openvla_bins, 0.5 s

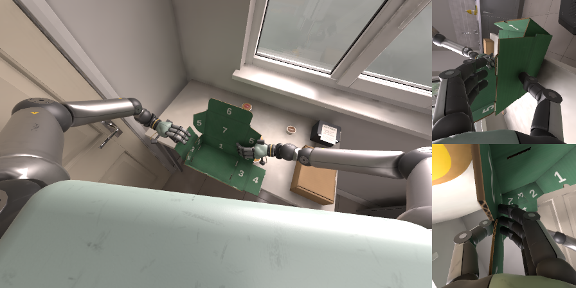R 119 20 753, -88 -7 47, -41 62 -67, 0, tips 0 -18 142, 23 -2 144, 0 -3 143, -23 -4 143. L -158 -14 726, 85 52 11, -32 33 89, 56, tips 0 36 145, 23 -38 146, 0 -37 146, -23 -38 147. Base. Head 7 61. Camera 754, 0 -48 -88

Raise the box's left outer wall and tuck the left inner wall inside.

129 126 130 123 126 129 0 128 128 128 128 127 127 128 127 128 128 128 128 128 128 128 128 128 128 121 128 130 128 128 128 128 128 128 128 128 128 128 128 128 128 128 128
